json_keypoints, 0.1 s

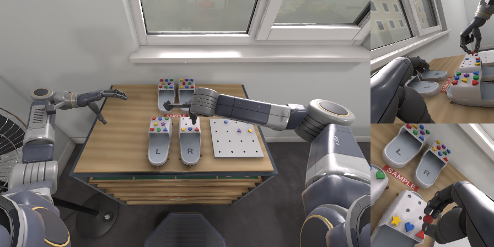R 513 -37 134, 0 -1 -100, 100 0 0, 12, tips 15 32 125, 24 59 125, 6 60 125, -10 40 63, -21 39 57. L 543 298 156, -8 -65 -76, -52 68 -52, 96, tips 15 23 117, 21 -116 118, 4 -117 119, -12 -117 115, -28 -114 95. Base. Head 0 52. Camera 110 1 622, 61 0 -79, 0 -100 0
{"right": {"points": [513.0, -35.9, 253.8, 497.1, -36.8, 133.8, 529.5, -36.7, 133.9], "thumb": [15.3, 31.9, 124.7], "index": [24.1, 59.1, 125.4], "middle": [6.3, 59.5, 125.2], "ring": [-9.8, 40.2, 62.5], "little": [-21.4, 39.5, 56.7]}, "left": {"points": [552.7, 375.8, 246.9, 513.3, 337.2, 125.6, 573.3, 258.8, 186.4], "thumb": [15.2, 23.1, 117.3], "index": [21.4, -115.9, 118.0], "middle": [4.0, -116.9, 119.5], "ring": [-12.2, -117.0, 115.4], "little": [-27.7, -114.1, 95.0]}, "base": [0.0, 0.0, 0.000], "head": [-0.003, 0.907]}

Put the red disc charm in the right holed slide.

{"right": {"points": [522.6, -11.3, 250.2, 513.5, -11.7, 130.1, 533.5, -11.7, 130.3], "thumb": [15.7, 36.4, 123.6], "index": [23.8, 57.8, 125.0], "middle": [6.2, 57.5, 124.4], "ring": [-9.9, 40.0, 63.0], "little": [-21.2, 39.4, 56.6]}, "left": {"points": [552.7, 375.7, 246.9, 513.4, 336.9, 125.7, 573.2, 258.8, 186.4], "thumb": [15.1, 23.0, 117.4], "index": [21.4, -116.6, 117.3], "middle": [4.1, -116.9, 119.4], "ring": [-12.2, -117.2, 115.3], "little": [-27.7, -113.9, 94.7]}, "base": [0.0, -0.1, 0.000]}
